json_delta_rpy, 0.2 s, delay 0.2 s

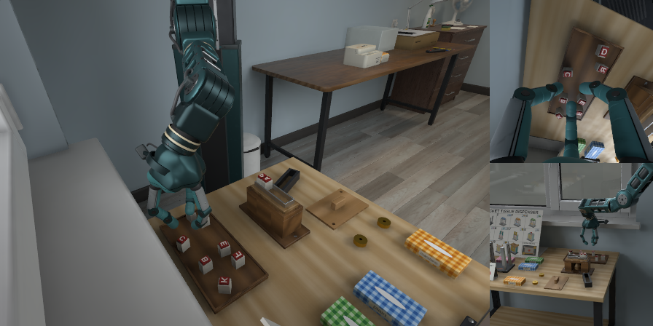R 553 71 97, 0 1 -100, -50 86 1, 31, tips 0 -24 153, 21 12 152, -21 12 152. Base. Camera 943 224 470, -85 -8 -53, -8 100 -2

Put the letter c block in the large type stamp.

{}
